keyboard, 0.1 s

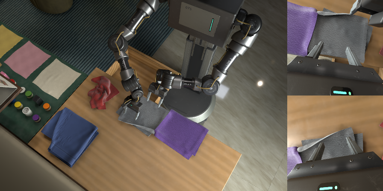R -125 1603 684, -22 92 -33, -84 -1 54, 72. L 21 1585 762, -29 85 -45, -84 0 55, 73. Base. Camera 2482, -2 89 46, 100 3 0

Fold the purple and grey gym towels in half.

R> d9 f1 s2
